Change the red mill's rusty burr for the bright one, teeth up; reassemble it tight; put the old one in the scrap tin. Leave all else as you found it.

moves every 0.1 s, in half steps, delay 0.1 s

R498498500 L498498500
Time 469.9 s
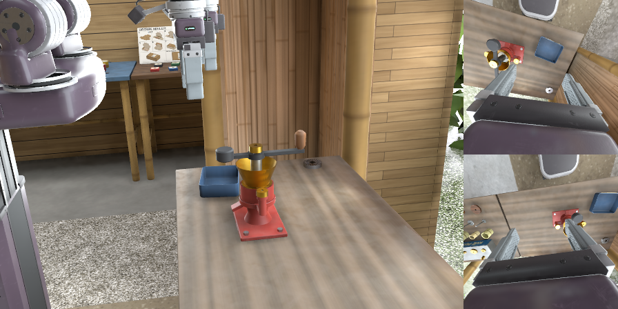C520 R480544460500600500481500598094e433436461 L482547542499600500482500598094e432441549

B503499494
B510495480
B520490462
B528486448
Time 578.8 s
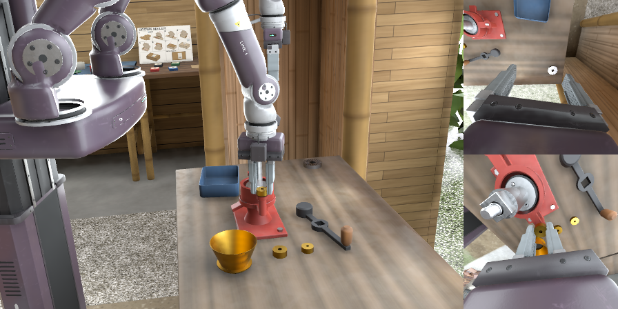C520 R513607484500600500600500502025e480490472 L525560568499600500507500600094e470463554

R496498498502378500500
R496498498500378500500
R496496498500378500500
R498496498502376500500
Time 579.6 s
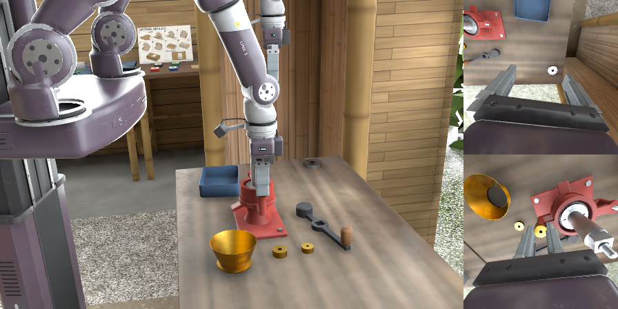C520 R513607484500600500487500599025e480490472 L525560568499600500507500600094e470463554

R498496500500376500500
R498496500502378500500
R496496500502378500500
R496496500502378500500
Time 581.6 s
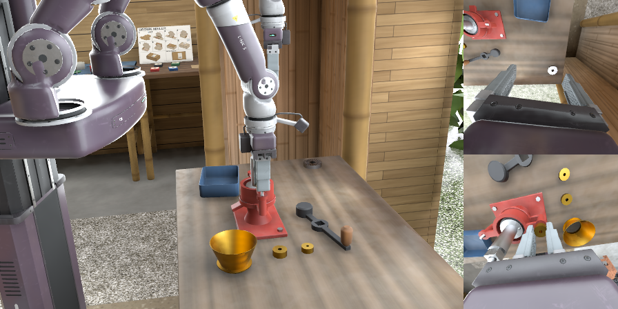C520 R513603484500600500507500400025e478486471 L525560568499600500507500600094e470463554

R516494462500552500500
R524520436500566500500
R534542412500578500500
R542554400498588500500
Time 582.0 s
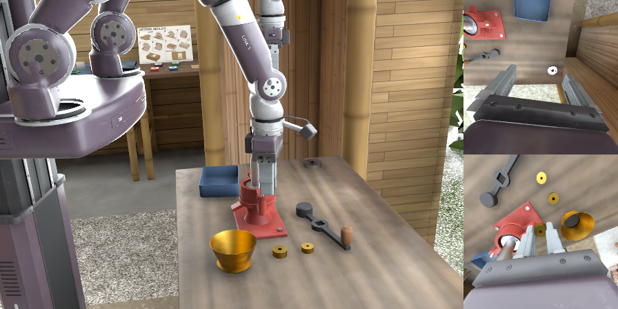C520 R517604475500600501470501405025e480487466 L525560568499600500507500600094e470463554

R542562398498596500500
R538570406498598500500
R526580428498592498500
R516584454498584498500
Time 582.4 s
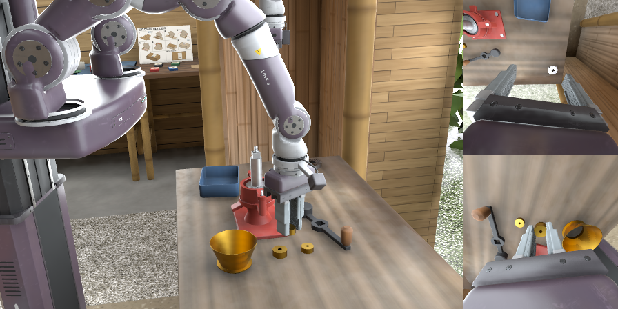C520 R526618455499600501416499446025e489500453 L525560568499600500507500600094e470463554

R506572478498566498500
R500554492498544498500
R498536500500522498500
R498526500
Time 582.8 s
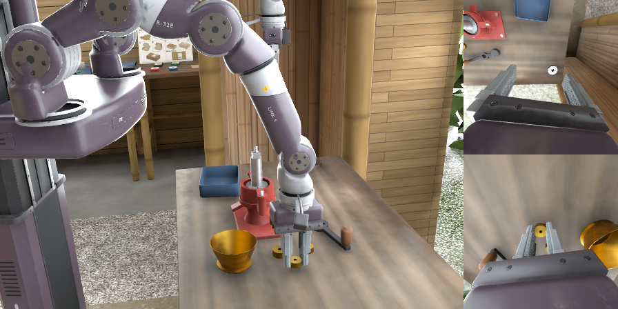C520 R527633450500600500401500485025e492514450 L525560568499600500507500600094e470463554

R500512500
R498504500
hold
R498504500500500500500
hold
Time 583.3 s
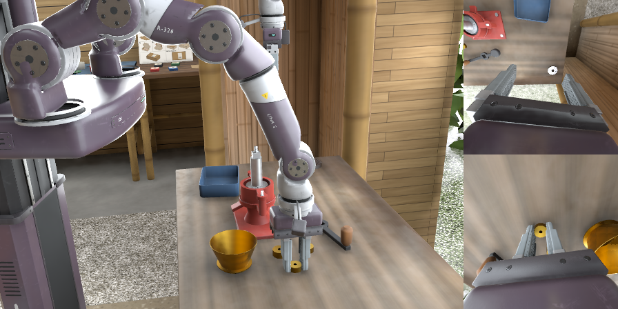C520 R527635450500600501401500487025e492517449 L525560568499600500507500600094e470463554

hold
R498502500500500500510
R498502500500500500513
hold
R498494500
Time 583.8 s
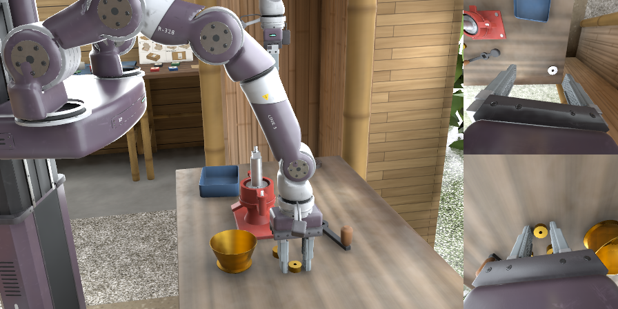C520 R527635450500600501401500487038e492518450 L526560568499600500507500600094e470463554

R498484500
R498474500498502500500
R498468498496518500500
R498462496492538500500
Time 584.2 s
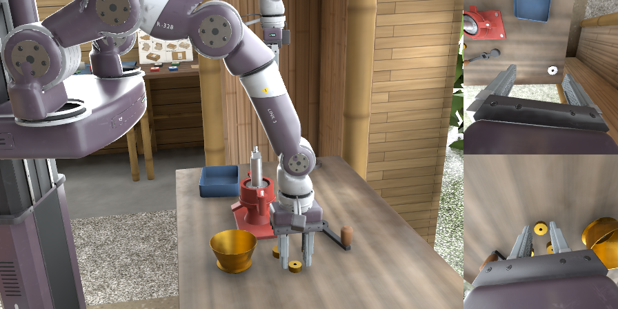C520 R527631450500600499400500492038e492513450 L525560568499600500507500600094e470463554

R496450496488562502500
R496436496484582504540
R494428500482596508540
R490430506482600512540
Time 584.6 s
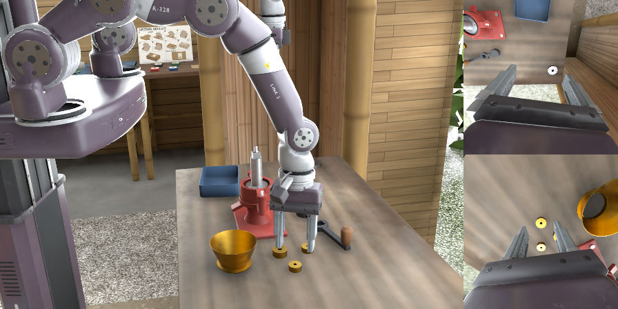C520 R527618450494599490411500546078e490504453 L525560568499600500507500600094e470463554

R484440520484602514516
R480454536486602516500
R472468554490602520500
R468480568496602522500
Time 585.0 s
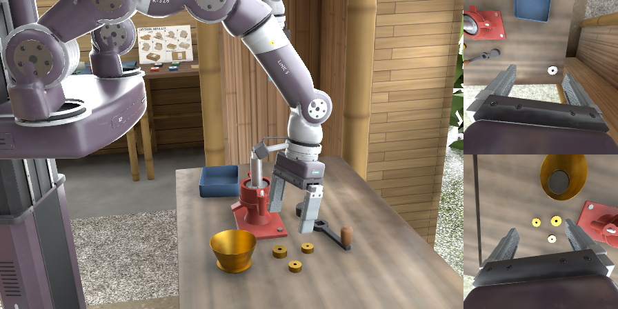C520 R523608457476597491466500594094e490502457 L525560568499600500507500600094e470463554

R466484578500602522500e520500512 Le502504500
R468486582502602520500
R468488584506602520500
R472488584510600520500
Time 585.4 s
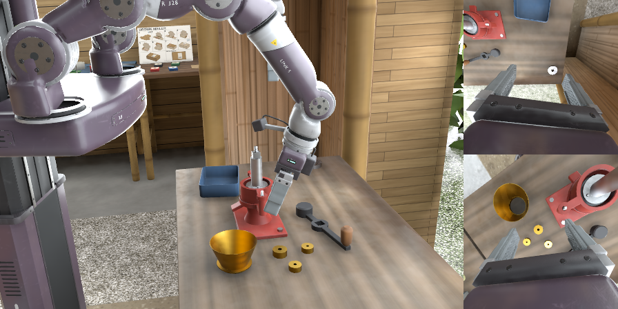C520 R517606472464593511530500595094e493501459 L525560568499600500507500600094e470463554

R474484584514602518500
R476484582516602514500
R482486576518596510500
R486488566516584508500
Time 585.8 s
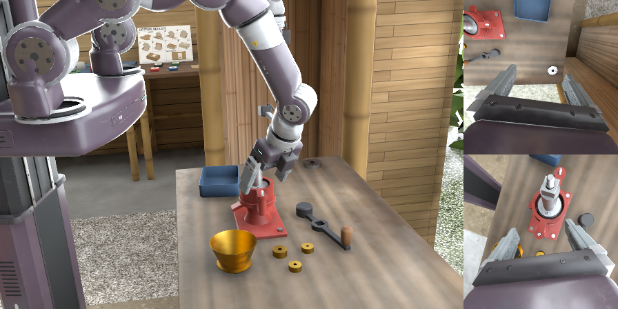C520 R512603491477586547590500544094e489495459 L525560568499600500507500600094e470463554

R490490546512562504500
R494494526508540502500
R496496512506520500500
hold
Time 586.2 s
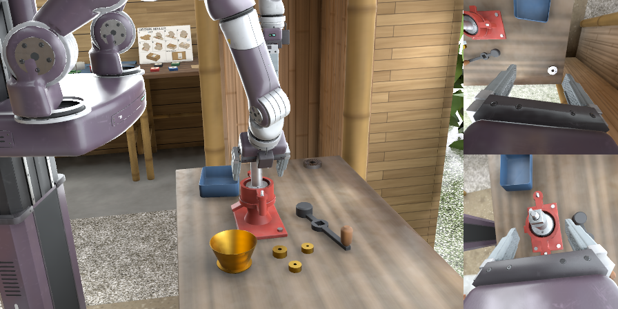C520 R511602499492582557599500513094e486492460 L525560568499600500507500600094e470463554

hold
hold
R498500498
R498500498498498500500
hold
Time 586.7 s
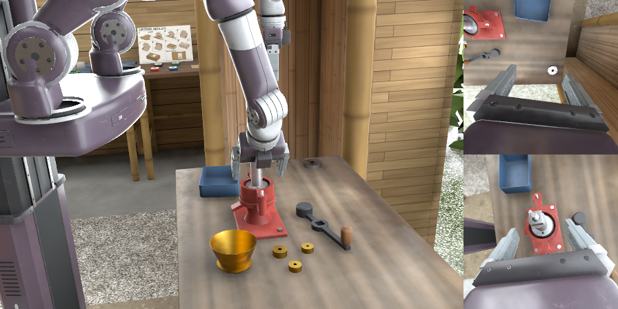C520 R511602499493582557599500513094e486492460 L525560568499600500507500600094e470463554

hold
hold
R498506504500500498500
R496518512
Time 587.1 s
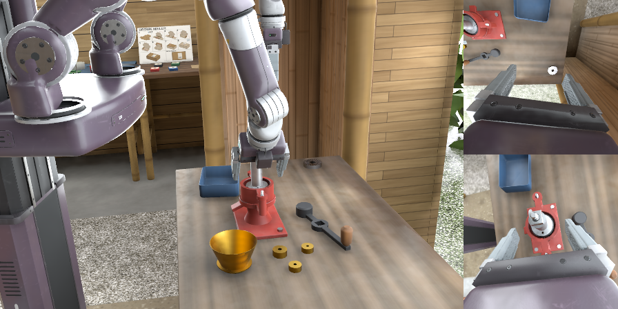C520 R511602499492582556599500513094e486492461 L525560568499600500507500600094e470463554

R496530520
R494536522
R496532520
R496524514
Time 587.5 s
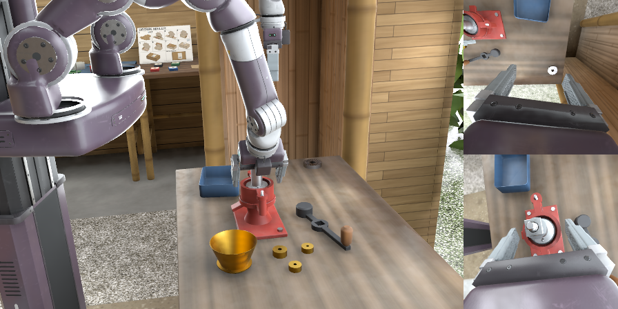C520 R510609504492582556599500514094e488499464 L525560568499600500507500600094e470463554

R496512506
hold
hold
hold
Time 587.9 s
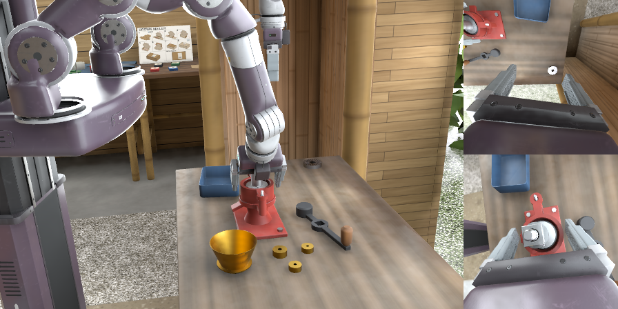C520 R510611505493582556599500513094e488500465 L525560568499600500507500600094e470463554

R500498500502500500475
hold
R498498498
hold
hold
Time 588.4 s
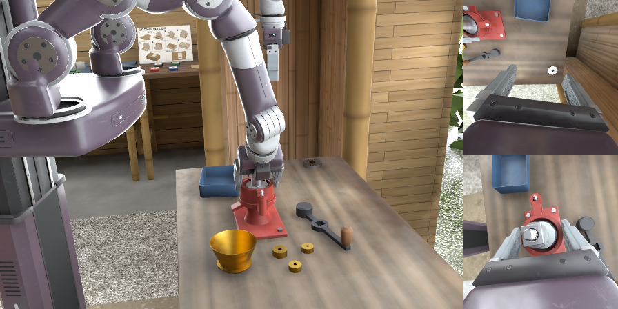C520 R510611505493582557599500513080e488501465 L525560568499600500507500600094e470463554

hold
R498482498
R498460498
R500430500
R498406500
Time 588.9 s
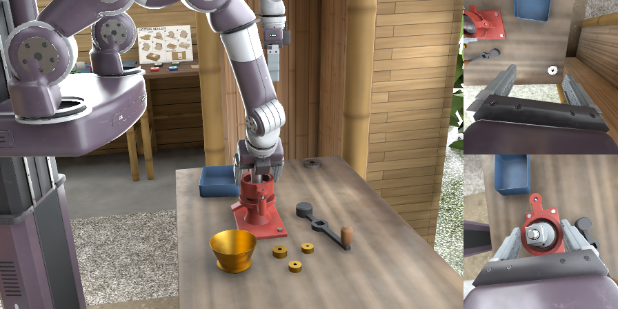C520 R510604505493582557599500513080e486494464 L526560568499600500507500600094e470463554

R498394498
R498396498
R498404500
R500414500500502500500
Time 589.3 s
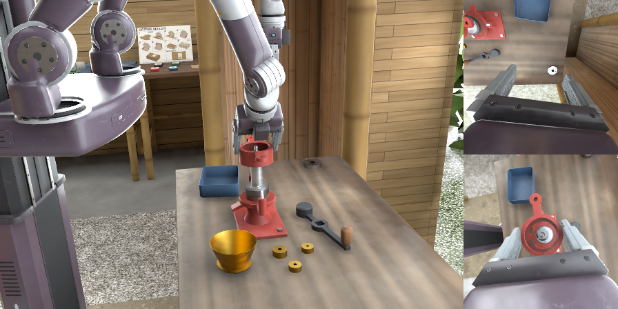C520 R510583504493582557599500513080e478478463 L525560568499600500507500600094e470463554

R502426494500510500500
R510440486502518500500
R524468468502526500500
R538498448500530500500
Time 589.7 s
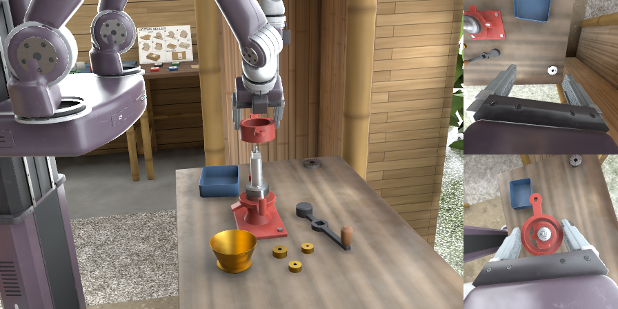C520 R513572501500582557600499501080e473469460 L525560568499600500507500600094e470463554

R550532428500532500500
R560552416500534500500
R562562410500534500500
R560564410500534498500
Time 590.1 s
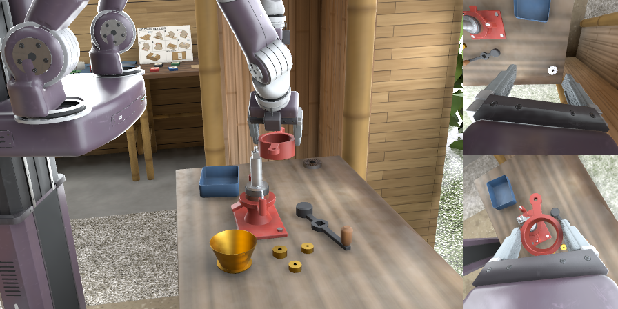C520 R524580488511582556598500480080e477474453 L526560568499600500507500600094e470463554

R560562410500536498500
R560562410498536500500
R562562408498536500500
R562564408498536498500
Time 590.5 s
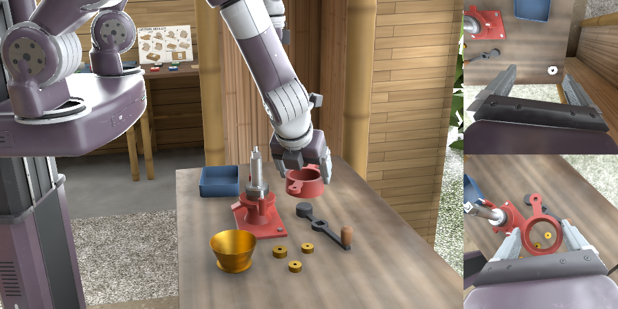C520 R537594469525582552590500456080e485487443 L525560568499600500507500600094e470463554

R560566412500536498500
R556570416500536498500
R546580430498536500500
R534590446498536500500
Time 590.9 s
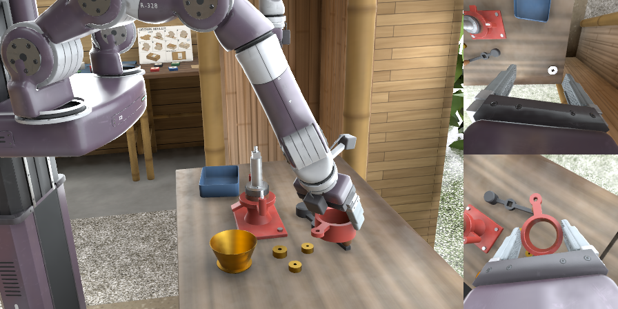C520 R551612449539582542573500432080e491507433 L525560568499600500507500600094e470463554

R518582468500530498500
R506562484500522498500
R500540494498512500500
R498524500
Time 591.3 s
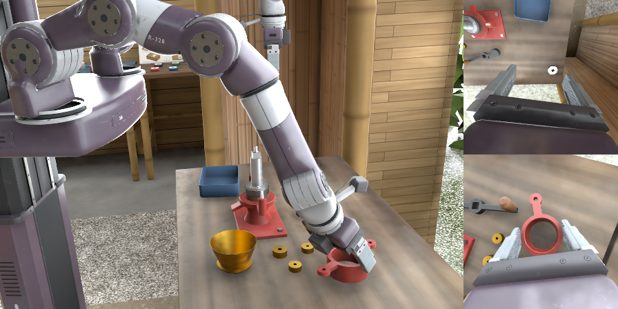C520 R554627445545582535561500421080e492521432 L525560568499600500507500600094e470463554

hold
R496500500
hold
hold
R498500502500500500510
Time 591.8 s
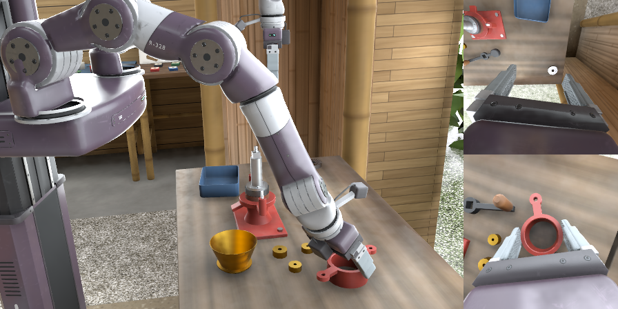C520 R554628445546582535561500421080e492522432 L525560568499600500507500600094e470463554

R498498502500500500514
hold
R496494498
R492488496
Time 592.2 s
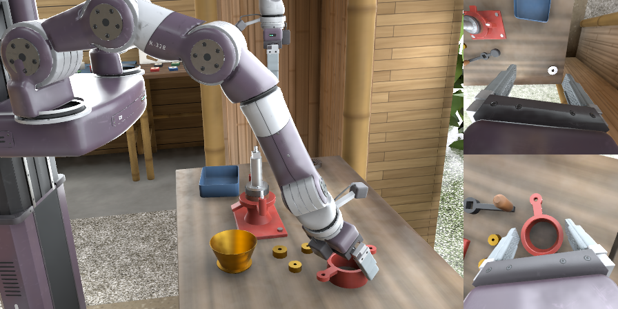C520 R554628445545582535561500421094e492522432 L525560568499600500507500600094e470463554

R486476492500498498500
R474462490500488500500
R462446494500476500500
R442432518500462500500
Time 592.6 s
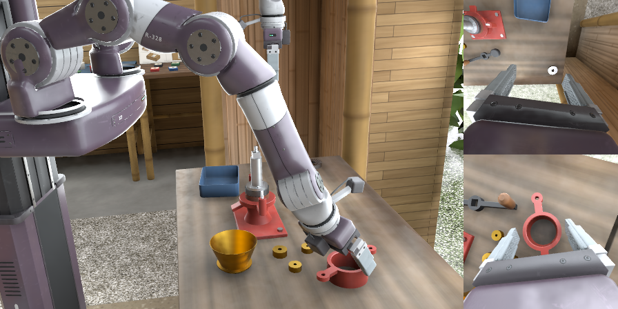C520 R552624443545582536563499423094e491517430 L525560568499600500507500600094e470463554

R426426548502450500480
R422438582502446502500
R422456606500446502500
R424466618500448502500
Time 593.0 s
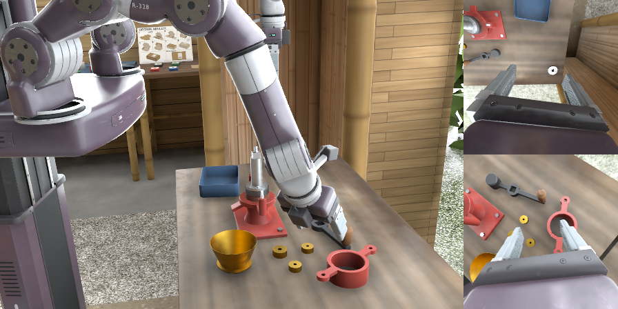C520 R536609455529582550587499450074e488500435 L525560568499600500507500600094e470463554

R426468620502450502500
R426468620502450502500
R426468616502450500500
R430474608502452500500
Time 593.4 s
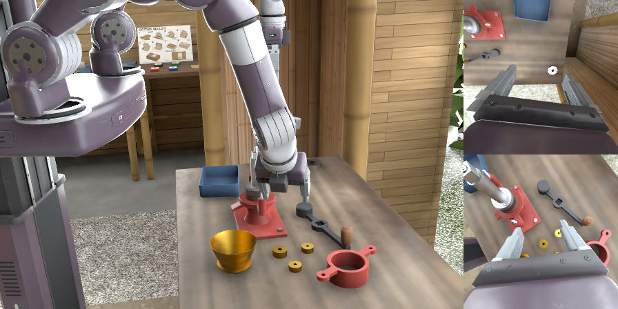C520 R522603480510582556599499484074e486493449 L525560568499600500507500600094e470463554

R440486594502458502500
R460502568500468502500
R480514540500480500500
R492512516502490500500
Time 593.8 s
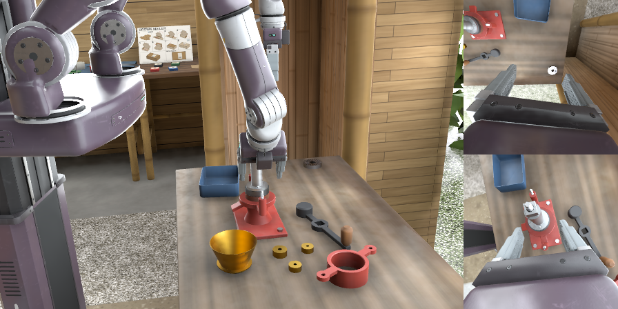C520 R512601496496582557600500508074e485492458 L525560568499600500507500600094e470463554

hold
hold
hold
R498498500
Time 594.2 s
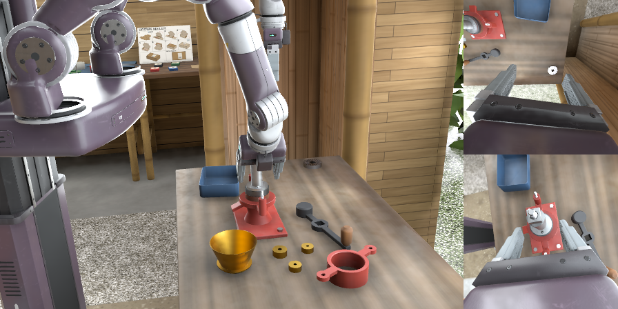C520 R511603498493582557599500513074e486494460 L525560568499600500507500600094e470463554

hold
R498498500
hold
hold
R496506506
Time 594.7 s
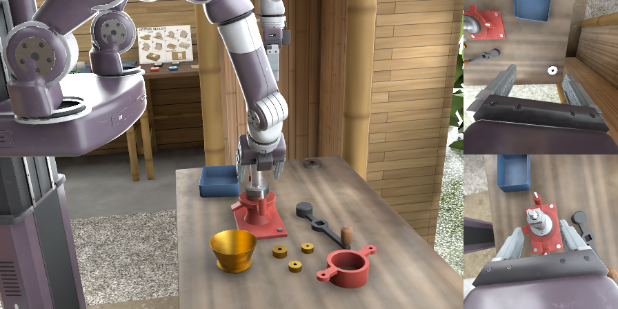C520 R511603498493582557599500513074e486494460 L525560568499600500507500600094e470463554

R496518512
R494530520
R494536526
R496530524500500500500
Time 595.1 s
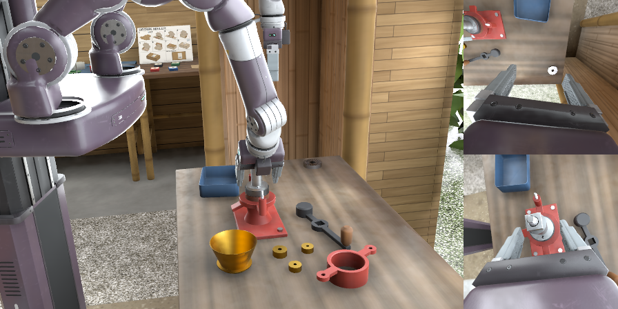C520 R511609503493582557599500513074e487499463 L525560568499600500507500600094e470463554

R494522516
R496510506
R498502500
hold
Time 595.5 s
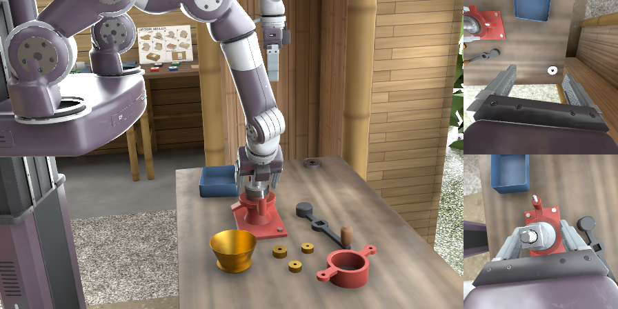C520 R510612505493582557599500513074e487502465 L525560568499600500507500600094e470463554

R498498498500500500473
hold
hold
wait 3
R498486500
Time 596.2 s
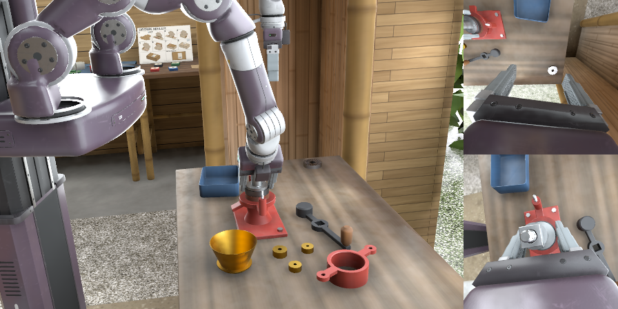C520 R510612505493582557599500513058e487502465 L525560568499600500507500600094e470463554

R498470500
R498444500
R498424498 L496498496500498500482
R498412498 L492504490500492502500
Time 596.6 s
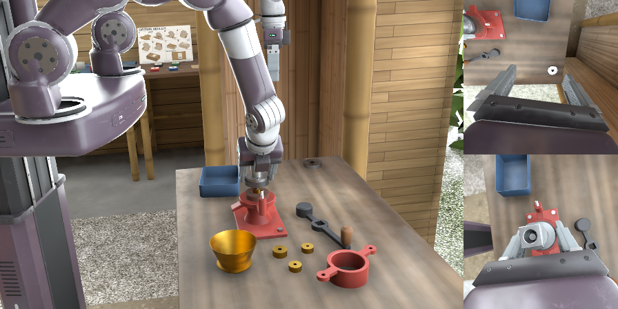C520 R510604505493582557599500513058e486497465 L526560568499600500507500600094e470463554

R498408498 L490514478500480506500
R500408500 L484528460500462510500
R498410498 L478542440498444516500
R490414490 L470556420492426520500
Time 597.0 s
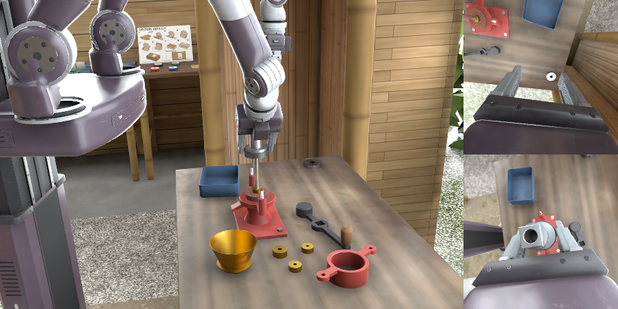C520 R510586505493582557599500513058e480482463 L523565562493600499487500599076e472465552

R476422476 L466566404488412522500
R456450454 L464572396484404522500
R434480434 L466572394480404520500
R422500422 L468570392474404516500
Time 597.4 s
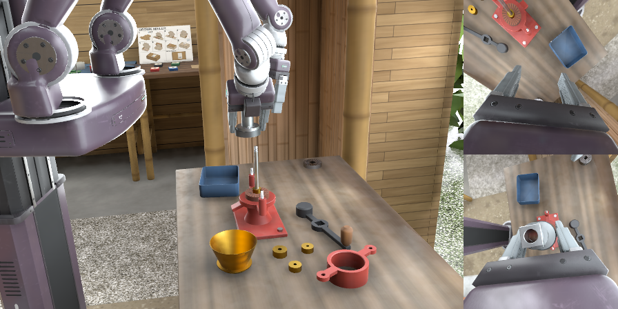C520 R504573498493582557599500513058e471469459 L517579542482597483430500571076e479471548

R416508418e478484454 L472570390470404512500
R420510422e486488454 L476568394468404508500
R428510432 L482566400470406502500
R448508450 L484558416474416498500
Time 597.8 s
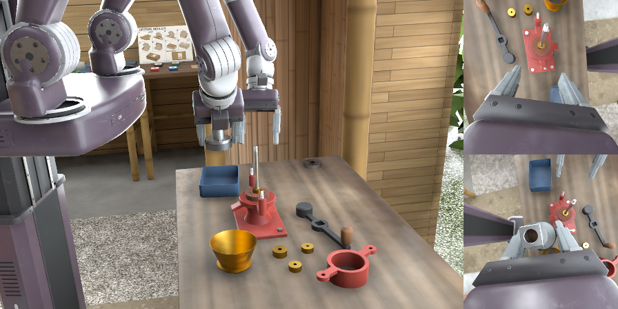C520 R488575482493582557599499512058e466465449 L511595519496589455400500510076e482480545

R466504468 L486548434478430496500
R482500486 L490532456486452494500
R494498496 L496520474492470496500
L498508490496486496500
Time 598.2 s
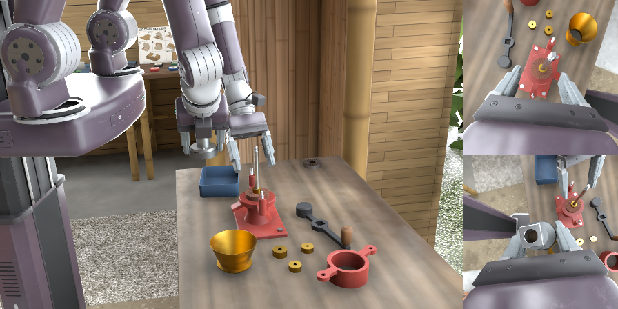C520 R482576476493582557599500513058e464464445 L509604507519583448406500466076e477489540

hold
hold
hold
hold
hold
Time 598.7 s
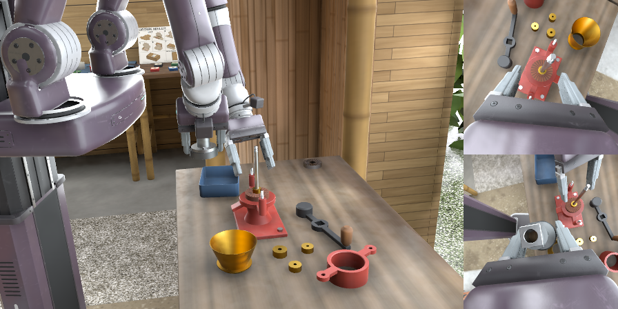C520 R482576476493582557599500513058e464464445 L509605506522582447407501462076e475491539

L500498500
R498498502
hold
hold
L498498502498498500500
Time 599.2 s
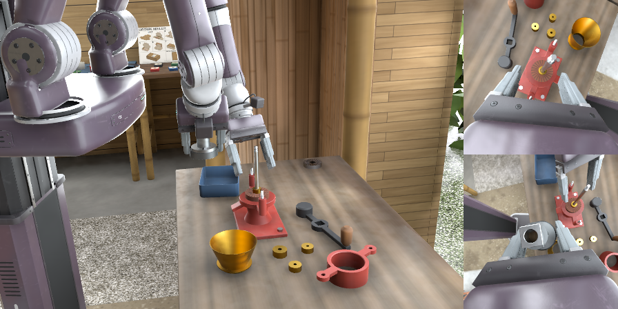C520 R482577476493582557599500513058e464464445 L509605506522582447407501462076e475491539

hold
L498498500
hold
hold
hold
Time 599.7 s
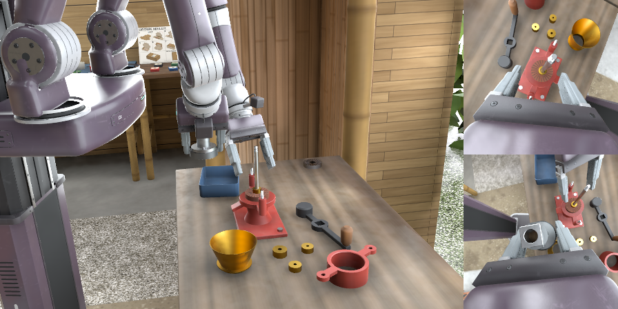C520 R482577476493582557599500513058e464464445 L509605506522582447408500462076e475491539

L498510494
L498524486
L498540476
L500548472
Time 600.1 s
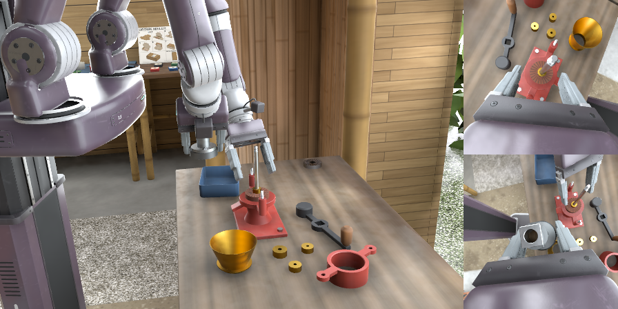C520 R482577476493582557599500513058e464464445 L509608504522582447408500462076e476494538

L504542474500500500500
L504528482
L502512490
R496496500
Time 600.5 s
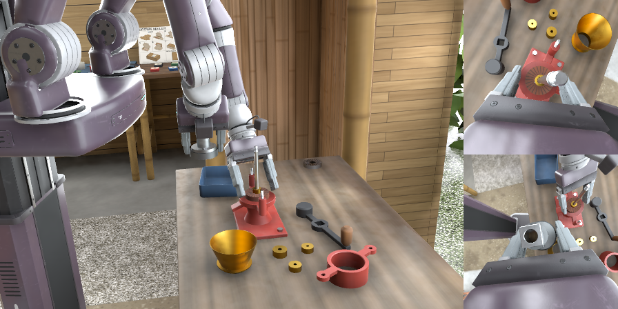C520 R482577476493582557599500513058e464464445 L510617499522582447408500462076e478502533

hold
hold
L498500500500500500471
hold
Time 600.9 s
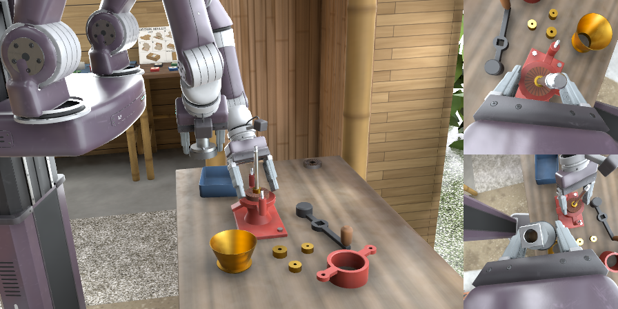C520 R482577476493582557599500513058e464464445 L510617499522582447408500462067e478503533

hold
hold
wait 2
L498484502
L498464502
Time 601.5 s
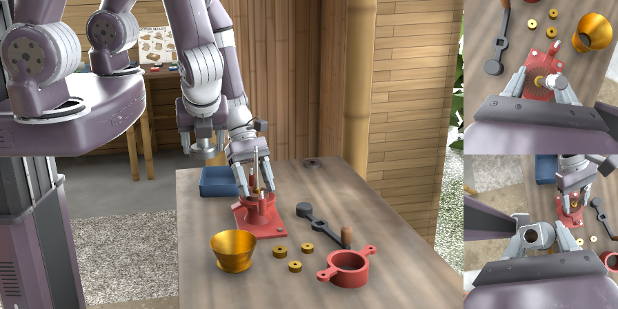C520 R482577476493582557599500513058e464464445 L510617499522582447408500462057e478502533

L498436500
L496416500
L498404500
L498402500
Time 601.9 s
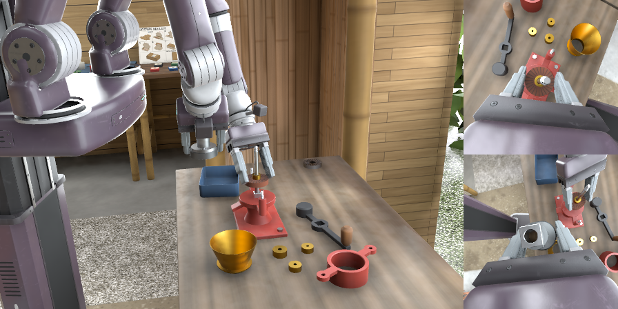C520 R482577476492582557599500513058e464464445 L510605499522582447408500461057e475492534

L500402500
L500402500
L502408506
L504424516
